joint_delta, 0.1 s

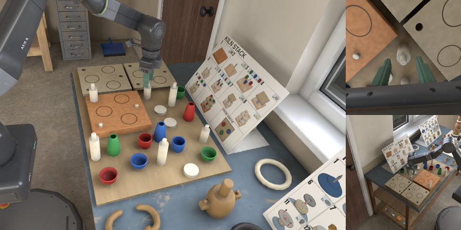R joints -33 50 69 0 61 62, 592 263 97, 0 0 -100, 50 87 0, 46. Torso joints 445. Base. Camera 386 -615 724, 27 70 -66, 96 -25 13

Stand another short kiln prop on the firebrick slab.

R499521508500471501500 B500500500
